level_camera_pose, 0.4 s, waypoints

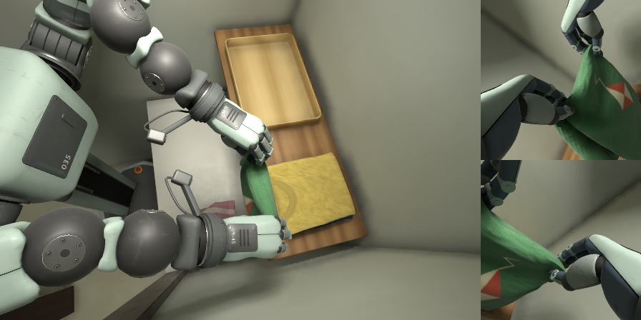R 89 393 12, 44 90 1, 90 -44 2, 4, tips 12 33 104, 17 50 105, 4 48 106, -11 42 102. L 62 394 139, 40 90 -20, -79 44 43, 2, tips 15 -37 104, 17 -52 106, 4 -50 105, -10 -45 102. Base. Camera 965, 9 94 32, 99 -10 0
R522598253544590501590456502004t500500500i500500500m500500500r500500500 L516599285540590480421544543002t500500500i500500500m500500500r500500500 B500500500

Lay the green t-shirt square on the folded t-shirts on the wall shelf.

R524599253544590501590456502000t503517492i500489496m500490495r500501500 L518599285539590480421544543000t500479490i500514495m500506497r501502499 B501500500
